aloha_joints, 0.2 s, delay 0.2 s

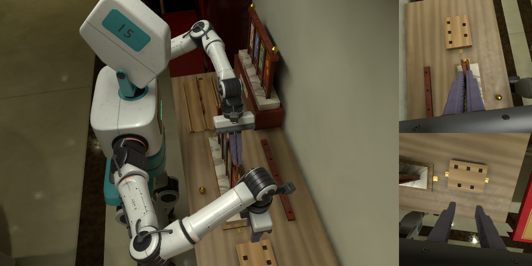R joints 128 75 -107 96 -78 109 18, 402 -449 1096, 0 0 -100, 6 -100 0, 40. L joints 115 -1 -96 84 -62 61 -5, 397 -189 1088, 3 -44 -90, -100 -6 0, 5. Torso joints 375. Base. Camera 261 -856 2029, 1 65 -76, 99 -9 -6
[2.013, -0.009, -1.683, 1.466, -1.085, 1.060, -0.080, 0.04, 2.226, 1.311, -1.861, 1.676, -1.364, 1.895, 0.314, 0.31, 0.375, 0.000, 0.000, 0.000]

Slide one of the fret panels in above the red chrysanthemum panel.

[1.991, -0.025, -1.706, 1.470, -1.109, 1.028, -0.069, 0.00, 2.226, 1.311, -1.861, 1.676, -1.364, 1.894, 0.314, 0.31, 0.375, 0.000, 0.000, 0.000]
